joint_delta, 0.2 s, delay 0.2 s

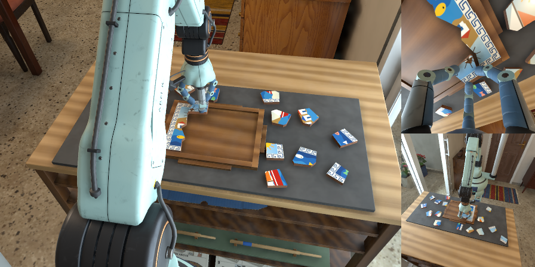R joints -7 35 98 -2 39 -18, 503 64 64, 1 0 -100, 89 45 0, 34, tips 0 -27 146, 20 12 145, -21 14 145. Torso joints 280. Base. Camera -161 -170 718, 63 22 -75, 28 -96 -5

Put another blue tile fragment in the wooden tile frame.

R501506499503497497485t500507498i495497498m506494497
